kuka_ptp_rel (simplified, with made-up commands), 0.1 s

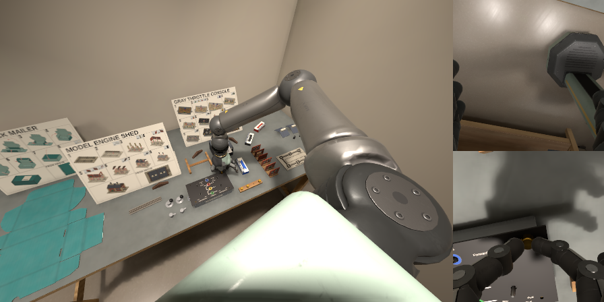R joints 94 42 -127 98 -56 -2 -109, 504 -279 58, 0 -2 -100, -29 -96 1, 6, tips 0 -14 143, 23 81 144, 0 11 145, -23 79 144. L joints 12 146 -26 128 -47 38 -146, 317 484 384, 0 0 -100, 0 -100 0, 126, tips 0 76 145, 23 -74 147, 0 -74 147, -23 -74 147. Torso joints 864. Base. Head -34 49. Camera 118 -43 738, 54 -37 -75, -57 -82 0

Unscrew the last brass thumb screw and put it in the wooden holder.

R: PTP_REL {A1 -0.96, A2 0.10, A3 1.27, A4 -0.27, A5 -0.99, A6 -0.82, A7 -6.74}
R: GRIP(0.0)
R: SET_index({index_x 0.0, index_y -3.0, index_z 2.0})
R: SET_middle({middle_x 0.0, middle_y 3.0, middle_z 1.0})
R: SET_ring({ring_x 0.0, ring_y -3.6, ring_z 1.8})
L: PTP_REL {A1 -0.09, A2 -0.15, A3 -0.10, A4 0.08, A5 0.09, A6 -0.27, A7 0.05}
SET_torso({t1 1.6})
